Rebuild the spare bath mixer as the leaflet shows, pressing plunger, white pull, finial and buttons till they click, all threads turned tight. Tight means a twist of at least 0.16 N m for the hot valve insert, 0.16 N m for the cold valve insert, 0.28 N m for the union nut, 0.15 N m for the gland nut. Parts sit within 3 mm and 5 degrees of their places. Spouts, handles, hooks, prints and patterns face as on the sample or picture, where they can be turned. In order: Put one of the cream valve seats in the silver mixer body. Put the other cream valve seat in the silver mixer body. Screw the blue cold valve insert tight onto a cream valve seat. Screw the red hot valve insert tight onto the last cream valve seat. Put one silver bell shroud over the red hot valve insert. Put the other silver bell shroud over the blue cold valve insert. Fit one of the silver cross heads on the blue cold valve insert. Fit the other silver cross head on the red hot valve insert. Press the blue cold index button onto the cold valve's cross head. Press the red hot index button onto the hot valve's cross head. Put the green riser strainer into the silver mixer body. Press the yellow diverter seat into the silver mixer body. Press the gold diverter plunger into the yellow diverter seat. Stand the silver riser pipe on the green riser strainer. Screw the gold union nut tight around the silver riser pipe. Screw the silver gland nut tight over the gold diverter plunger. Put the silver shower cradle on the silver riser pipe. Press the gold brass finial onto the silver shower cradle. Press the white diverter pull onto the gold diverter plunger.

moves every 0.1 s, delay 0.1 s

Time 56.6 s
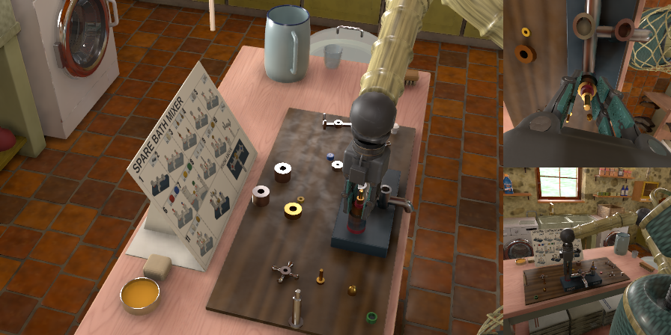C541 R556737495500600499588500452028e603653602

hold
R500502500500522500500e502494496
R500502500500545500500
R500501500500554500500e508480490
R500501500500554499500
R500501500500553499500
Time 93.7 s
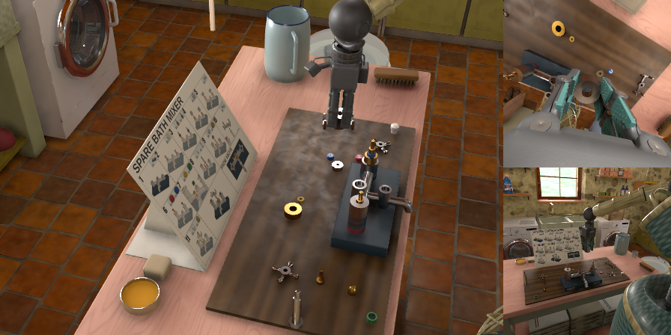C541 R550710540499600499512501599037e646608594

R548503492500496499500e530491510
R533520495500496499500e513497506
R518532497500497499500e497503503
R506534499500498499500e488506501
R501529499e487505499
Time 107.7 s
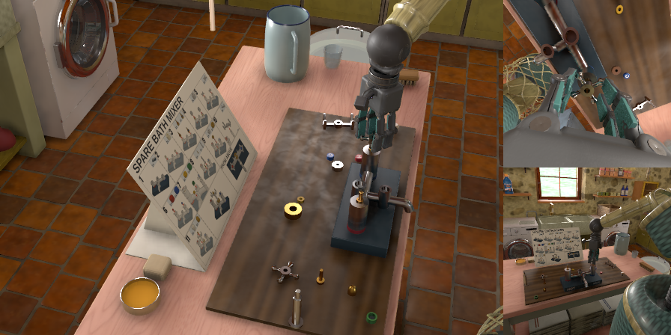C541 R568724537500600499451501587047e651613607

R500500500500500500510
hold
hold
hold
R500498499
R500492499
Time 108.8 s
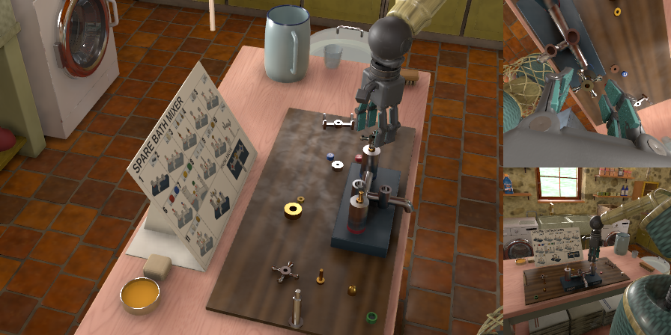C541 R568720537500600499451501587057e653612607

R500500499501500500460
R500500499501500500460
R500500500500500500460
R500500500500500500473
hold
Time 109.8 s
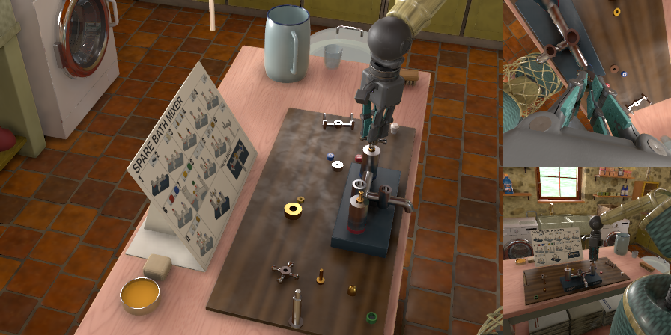C541 R568721537500600500451500587012e653612606

R500514499
R500518500
R500520500e491507503
R500520500e490507503
R500519500e491505501
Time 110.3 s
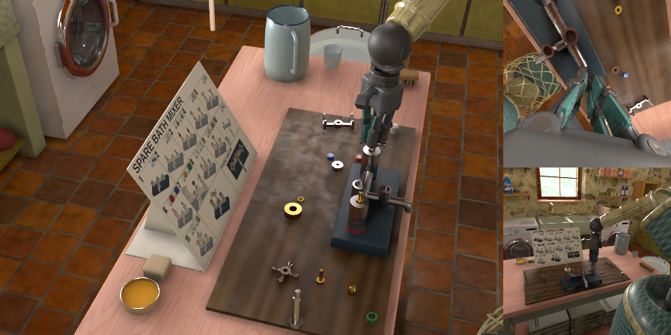C541 R568724537499600500452500587012e651613606

R500517500e493504499
R500517500e493504499
R500519500e492504499
R500520500e491504499
Re491504499
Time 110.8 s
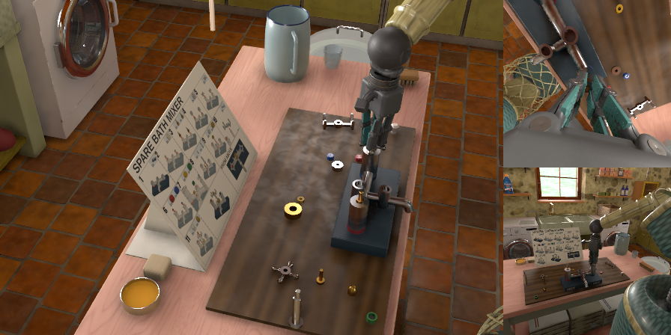C541 R568726537499600500451499587012e650613606

R500521500
hold
hold
R500511500499500499497
R500500500499500499496
R500490500
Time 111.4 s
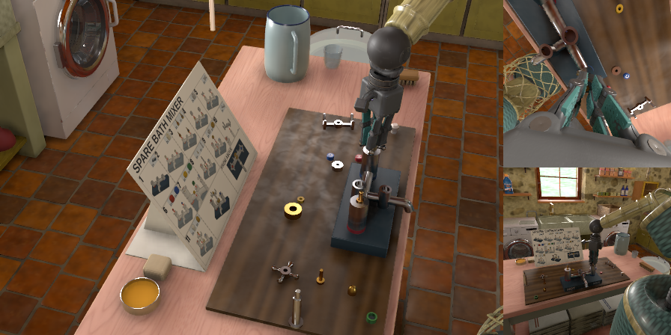C541 R568726537500600500452500587008e650613606

R500482499500500500504
R500486498
R499495498
hold
hold
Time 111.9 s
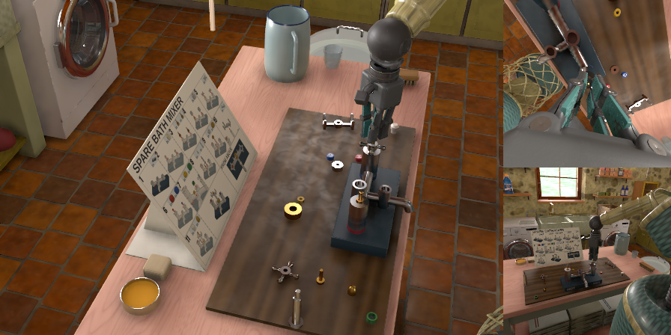C541 R568721537500600499452500587012e652612606

hold
R497492496500501500540
R493484491500501500540
R486483480500502500540
R479488470500502500539
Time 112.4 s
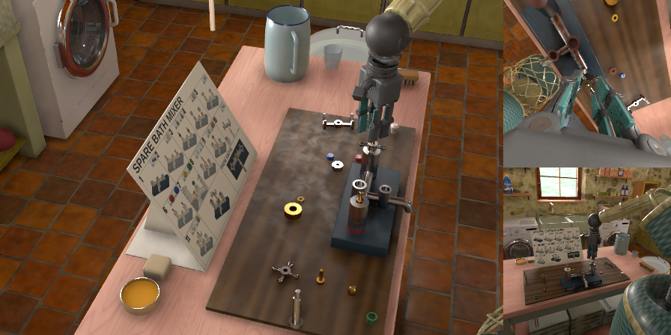C541 R566716534500600499453501588040e652611605

R472495463500503500500e471498468
R470500460500503500500e467502465
R469504460500503500500e466504463
R470507459500503500500e467505462
R470511459500503501500e468507463
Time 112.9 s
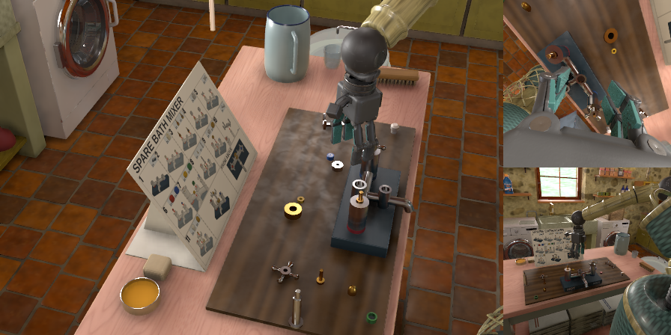C541 R550715514501600500457500590067e638610587

R470513460499503501500
R470515461499503501500
R471517462500503501500
R471520461500503500500
R471522462500503500500e469521465
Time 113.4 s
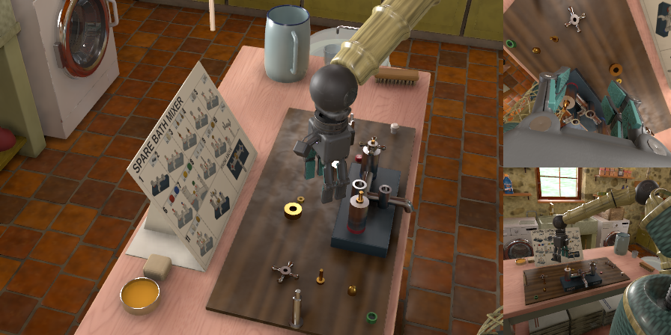C541 R535722493500600500463500593067e621616566

R473525465499503501500e471523469
R474529467499503501500e473524468
R476532469500503501500e474525468
R478536471500503501500
R483538479499503501500
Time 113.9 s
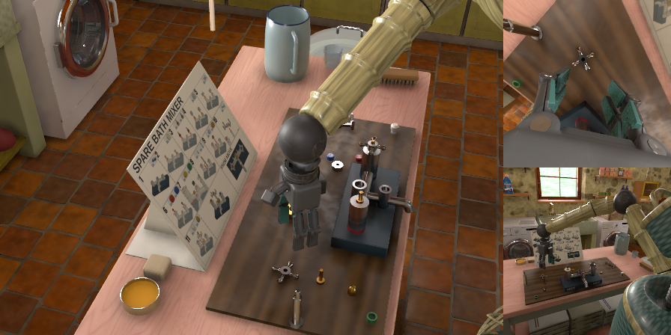C541 R521737474501600500468500595067e605629547

R489535487
R494527494500502501500
R498519497
R500510499
hold
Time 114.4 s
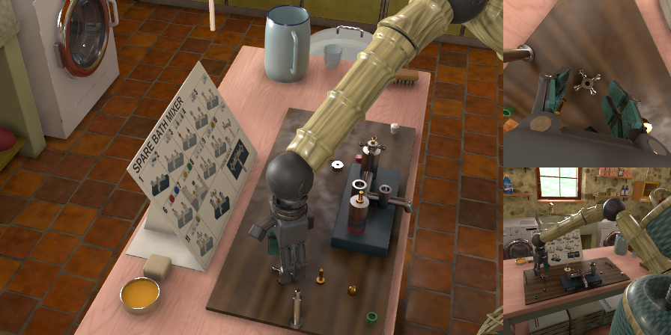C541 R516752468500600500471500596067e598638538

R500500501
hold
R500501500
R501507500
R501512500
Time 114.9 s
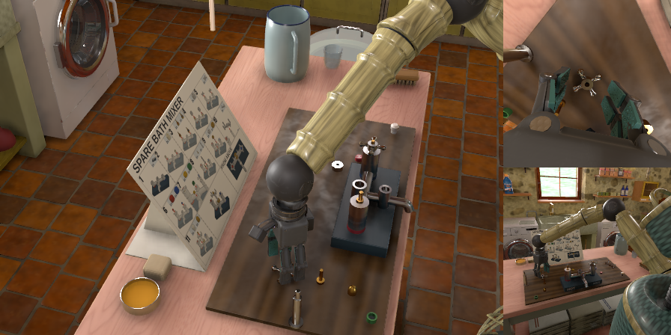C541 R516753469500600500471500596067e597638537

R500513500
R499510500e496506502
R500506500
R500503500
hold
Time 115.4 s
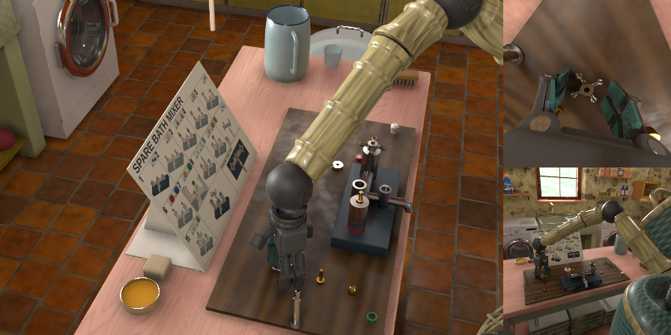C541 R516758469500600500471500596067e596641537

R501500499500500500460
R501500500500500500460
R500500500500500500460
R500500500500500500460
R500500500500500500490
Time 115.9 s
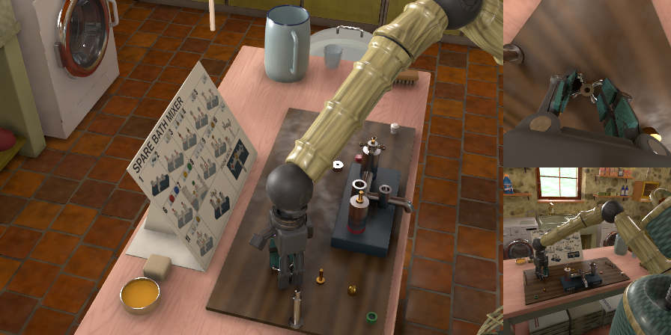C541 R516758469500600500471500596047e595641537

R500500500500500500490
R500500500500500500490
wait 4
R501490500500499500500
R501479501
R504467502500498500500
R507459504500497500500
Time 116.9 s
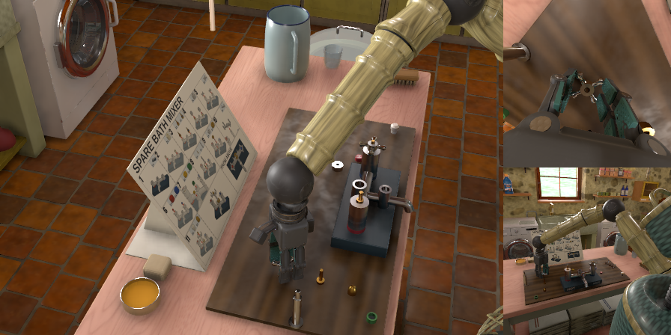C541 R517753469500600500470500595047e597639538

R512455508500496500500e518477517
R518454512500496500500e521475522
R525458516500496500500
R529462519500496500500
R534468522500495499500
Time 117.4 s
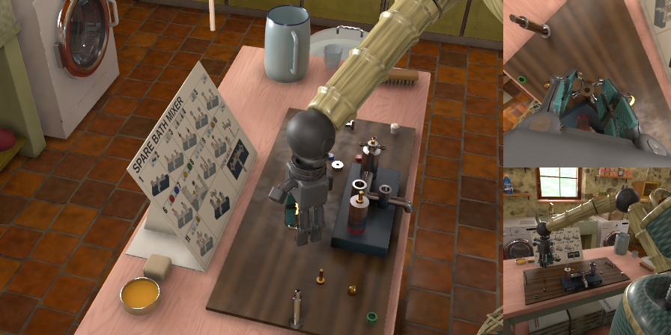C541 R526730475499600499463500593047e608626547

R538475524500496499500
R541483527500496499500e529479533
R542488527501496499500e528483534
R539495525501496499500e525487530
R533501522500497499500e521490524
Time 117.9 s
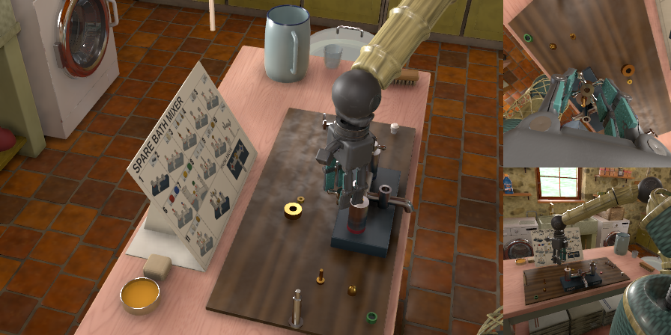C541 R547719489499600499456500590047e624613564

R523506515500498499500
R514507510500498499500
R507506504
R502502501
hold
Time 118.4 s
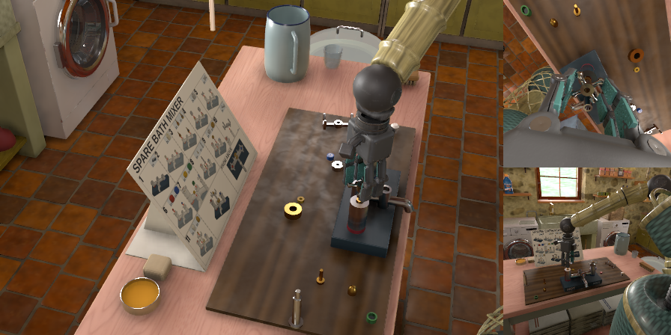C541 R556722495500600499452501588047e631610572

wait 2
R500501500
R500502500500501500500
R500503500
R500504500
R500505499
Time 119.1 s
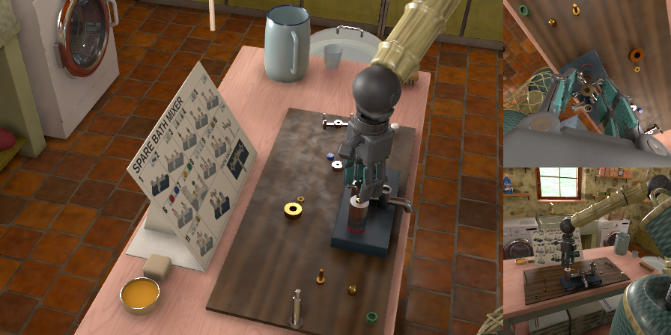C541 R556722495500600499453501588047e630610572

R500506499
R500504500
hold
hold
R500500500
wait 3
R500500500500500500510
hold
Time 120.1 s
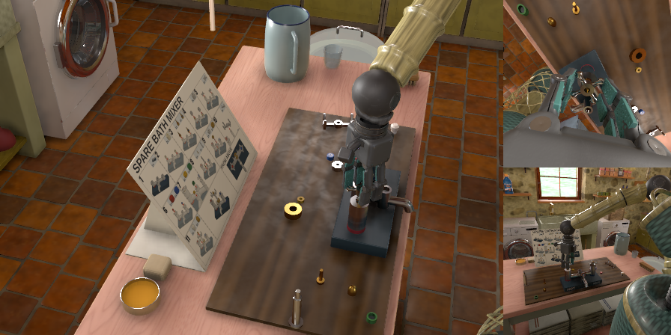C541 R556724495500600499453501588047e630610572

hold
hold
R500499499
R500492499
R500486500
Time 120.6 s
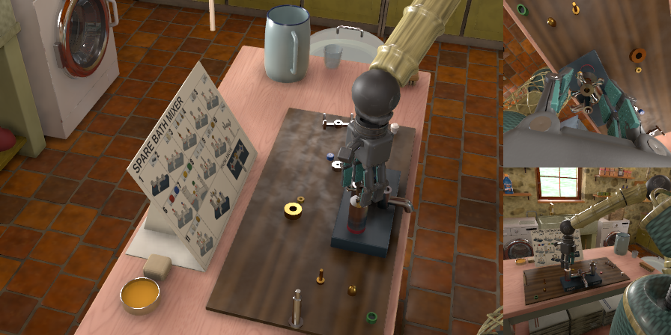C541 R556724495500600499453501588057e630610572

R501488500
R500495499
R499498499
hold
hold
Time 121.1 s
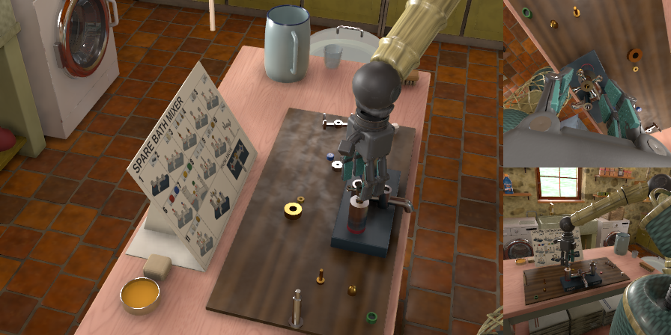C541 R555720495500600499453501588057e631609572

R501500500501500500460
R500500500501500500460
R500500500500500500460
R500500500500500500473
hold
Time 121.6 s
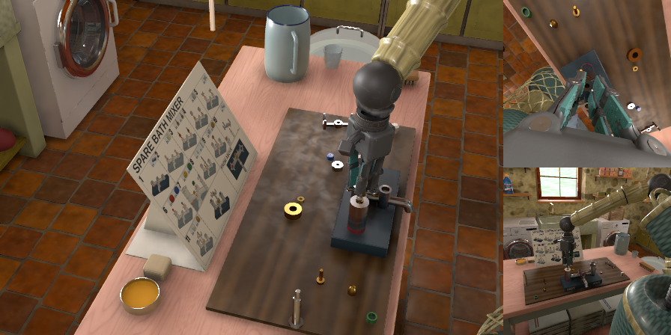C541 R556720495500600500453500588012e632609572

hold
R501501499
R501504500
R500508500
R500511500
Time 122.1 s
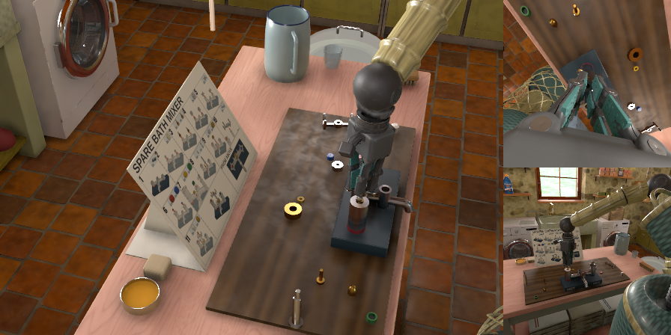C541 R556721495500600500453500588012e631609571

R500513499
R499517499
R499519500
R500518500
R499516500e492506502
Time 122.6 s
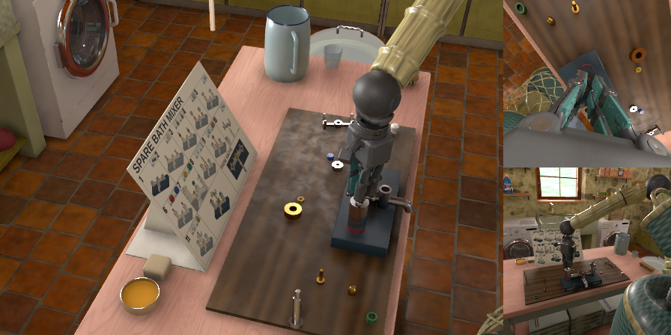C541 R556725495500600500453500588012e630610570

R499515500e492506502
R499517500e493505499
R499519500
R499520499
hold
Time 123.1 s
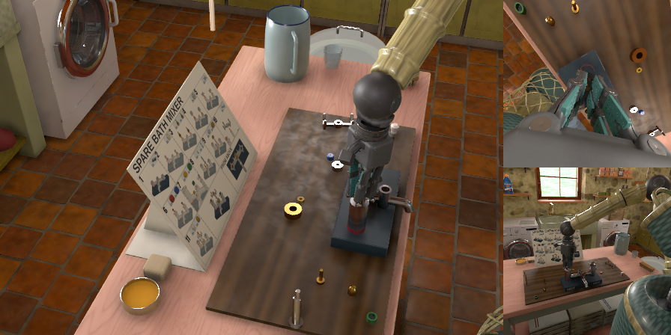C541 R556726495499600500453500588012e629611571

R499521500
hold
hold
R499511500
R499501500500499499511
R499493502500497500500
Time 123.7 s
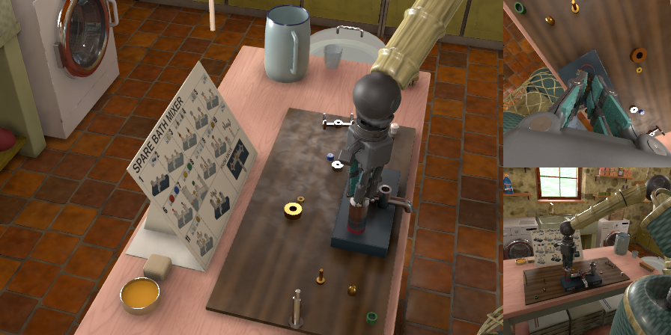C541 R556725495500600500453500588012e629611570

R499485506500493500500
R499478515500489500500
R498478524499486500500e508505533
R497481533499484500500e508508540
R496485539500482500500e508511542
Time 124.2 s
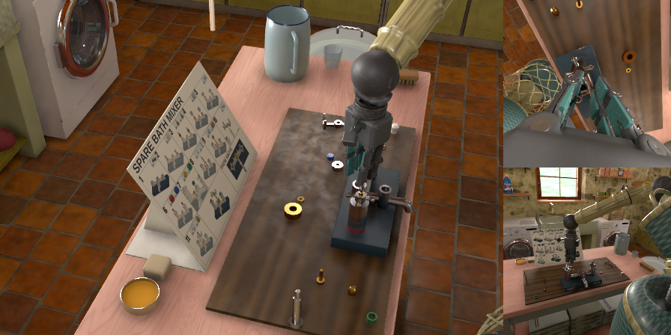C541 R555717503500600499438501578024e632611579

R496489541500482500500e508512540
R496493541501482500500e508514539
R496497542501482500500
R496500542501481500513
R496503541500482500500
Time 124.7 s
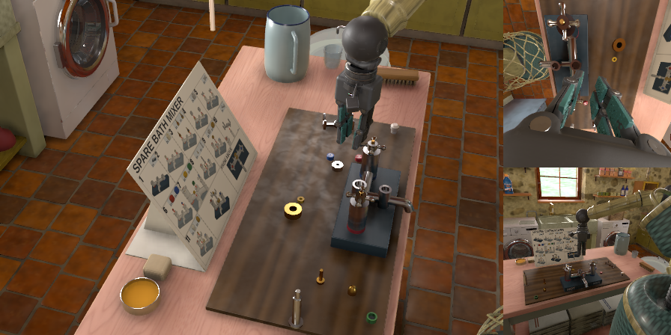C541 R553712525500600499415500553024e637618602

R496505541500482500500e507520534
R496509541501482500500e506522533
R496514540501482500500e505523531
R496519538501482500500e504523529
R497522535500482500500
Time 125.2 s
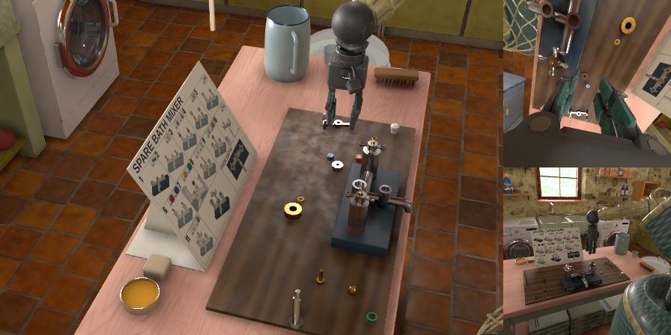C541 R550717548500600499402500521037e640630620

R497527531500482500500
R498532527501482500500
R498536520501482500500
R499538514500482500500e493524515
R499535507500485500500e492522511
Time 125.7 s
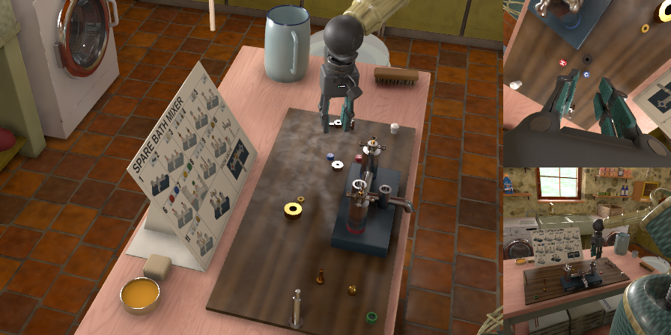C541 R549734562500600499401500486037e640642632

R500531503500487500500
R500526500500491501500
R500521499500495501500
R501517499
R500514499
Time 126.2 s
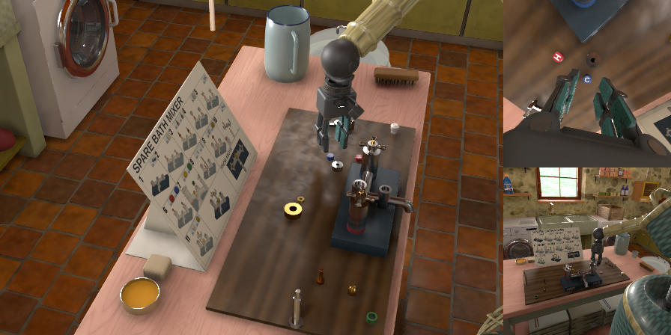C541 R549749564500600499405500469037e636650636

R500508500
hold
hold
hold
R500507499
R500514499e494506500
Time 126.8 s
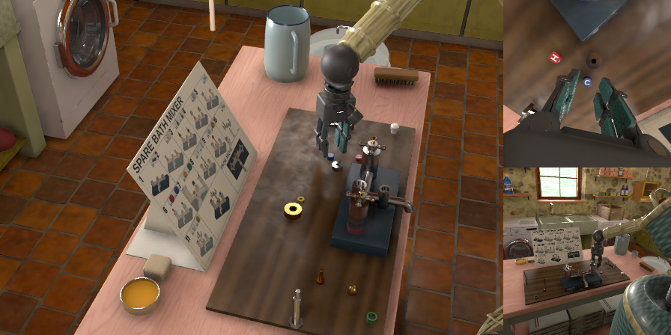C541 R549752564500600499405500469037e635651635

R500515499e494507501
R500511500e496505501
R501507500e498503500
R501503499e499501500
Re500500500
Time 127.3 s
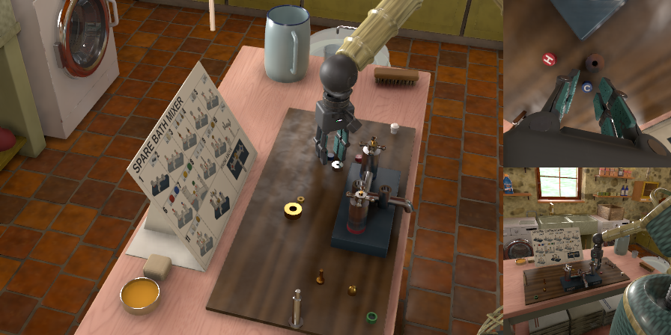C541 R549758564500600499405500469037e633653636

R500500499
R500500500500500500463
hold
hold
hold
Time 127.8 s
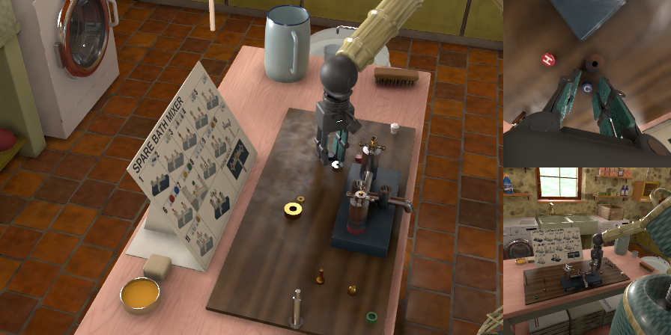C541 R549759564500600499405500469023e633653636

R500500499
hold
hold
hold
R501493500500502500500
R501484499500505500500
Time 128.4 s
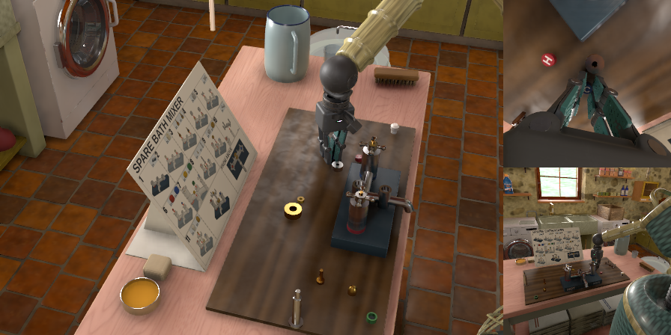C541 R549758564500600499405500469014e633653635

R501475499501517500500e507486496
R500469498501531500500e509480493
R502465497500539500500e512475489
R504463495500542500500e513471486
R506462492500544499500e514469483
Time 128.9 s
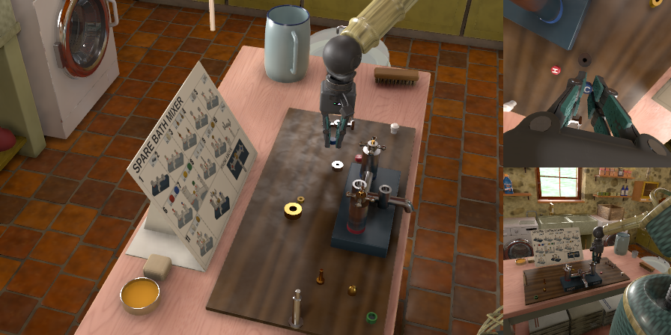C541 R549743563500600500402500517014e638645633

R507464488500544499500e513468480
R510467485500545500500e515467478
R513469482500545500500e516465475
R516473478500544500500e515465472
R518478474500543499500e515465468
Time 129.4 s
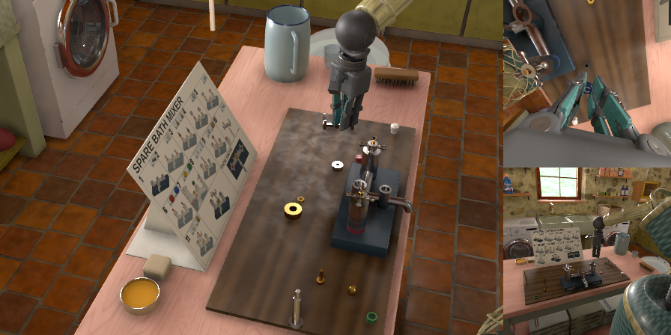C541 R555725555499600499446500584014e646627622

R520484471500544499500e515465463
R521490471500544500500e515466461
R520496473500540500500e513470462
R517502476500534500500e510476464
R512506484499525499500
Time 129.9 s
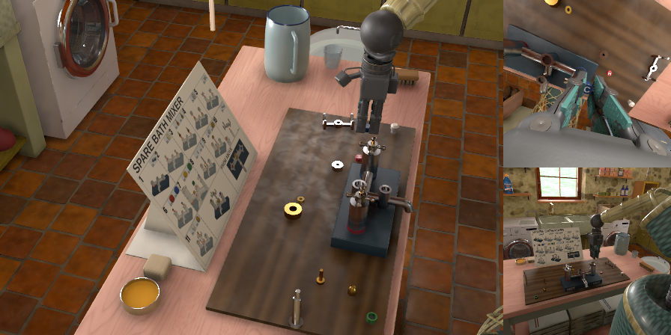C541 R565719541500600500521500598014e654609602

R507507491499517500500
R503505497500509500500
R501502499500503500500
hold
hold
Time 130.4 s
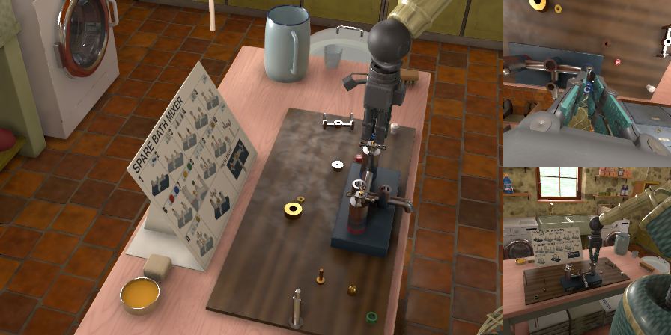C541 R568722537500600500542500591014e656604593

hold
R500500499500499500500
R500501499
R500504499500499500500
R500505499
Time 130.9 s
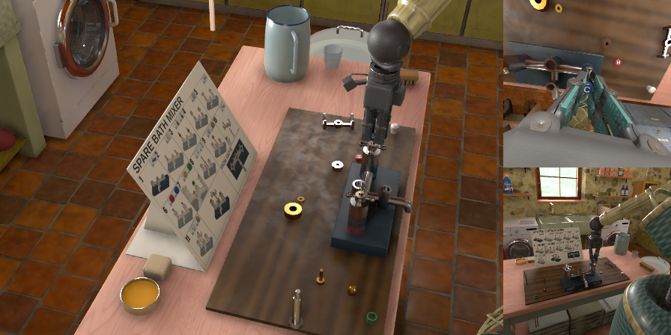C541 R568722537500600499541501591014e656604594

R500505499
R500505500
R500508500
R500509500
R500505500
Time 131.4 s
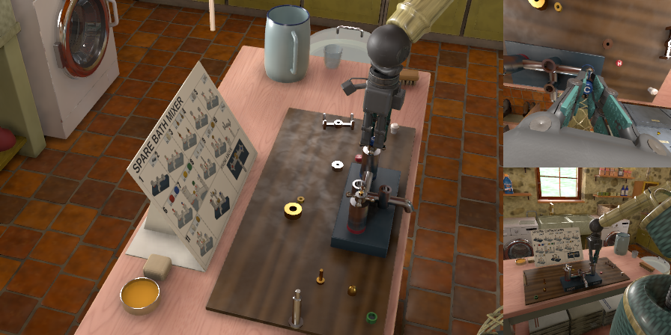C541 R568725537500600499541501591014e655604593

R500500499
hold
hold
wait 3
R500500499500500500515
hold
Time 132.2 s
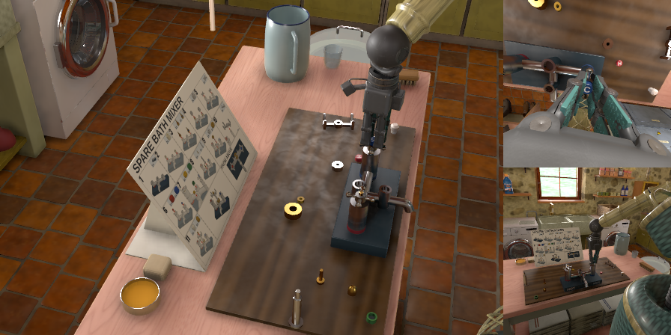C541 R568725537500600499541501591014e654604593

hold
R501499500
hold
hold
hold
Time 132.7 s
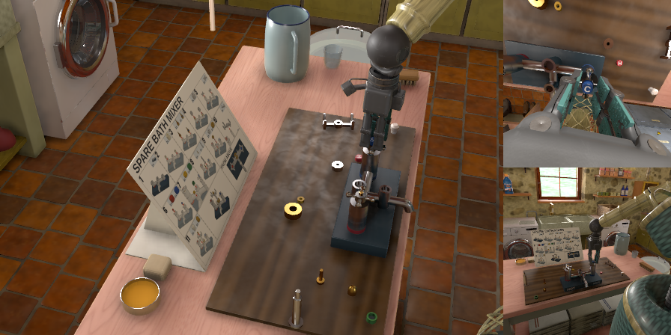C541 R568725537500600499541501591029e655604593

R500490501500498500500
R500480504500497500500
R499471513500496500500
R498470523500494500500e518504522
R498483535500493500500e515510530
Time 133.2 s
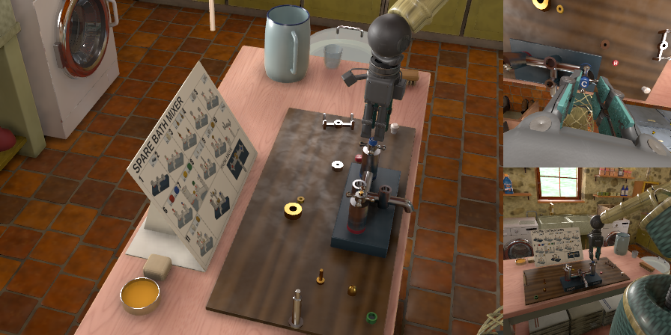C541 R568717540500600499537501593029e659604596

R498502543500493500507e509514532
R497523539500493500500e499517528
R498538529501492500500e490517521
R499547519501492500500e483516514
R499549511501493500500e479515509
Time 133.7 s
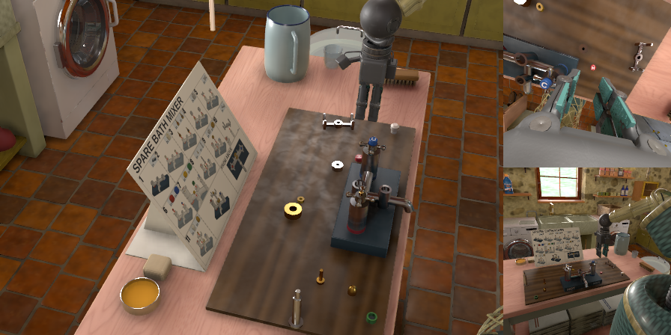C541 R567722559500600499524501597036e661611612

R500545506501494500500
R500538502500494500500
R500531500500495501500
R501527500e485508501
R500521500500499500500e488507500
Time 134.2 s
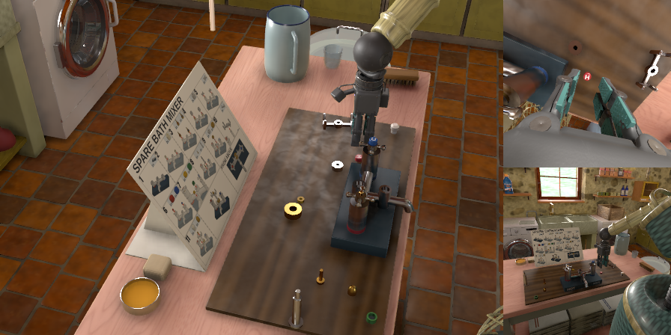C541 R566744562500600499512501599036e651618614

R500517499e490505499
R500509499e494503498
R501502499e499500499
hold
hold
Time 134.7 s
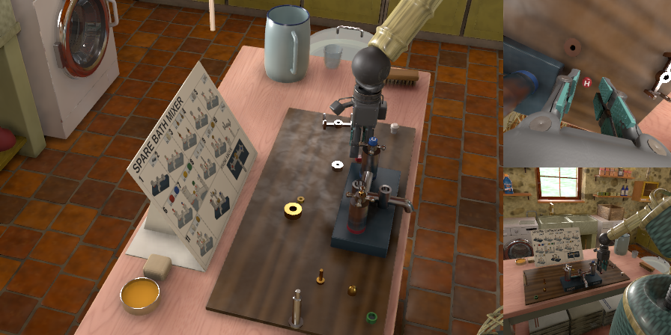C541 R567752562500600499512501599036e647620614

R500507500
R500514499
R500515499
R500511500
R500506500e496503501
